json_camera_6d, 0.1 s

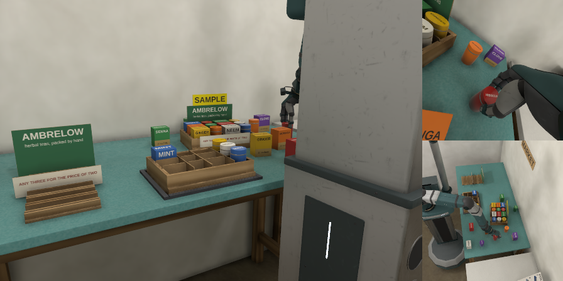R 314 -67 1264, 0 97 25, -14 -24 96, 41, tips 15 20 124, 21 76 125, 4 75 125. Base. Camera 322, 0 -97 -25
{"arm": {"position": [0.314, -0.067, 1.264], "rotation": [-0.990, 0.031, -0.139, -0.142, -0.244, 0.959], "gripper": 0.041, "thumb": [0.015, 0.020, 0.124], "index": [0.021, 0.076, 0.125], "middle": [0.004, 0.075, 0.125]}, "base": [0.000, 0.000, 0.000]}

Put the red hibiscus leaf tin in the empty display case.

{"arm": {"position": [0.314, -0.081, 1.260], "rotation": [-0.990, 0.031, -0.139, -0.142, -0.244, 0.959], "gripper": 0.026, "thumb": [0.015, 0.027, 0.123], "index": [0.021, 0.072, 0.125], "middle": [0.004, 0.072, 0.124]}, "base": [0.000, 0.000, 0.000]}
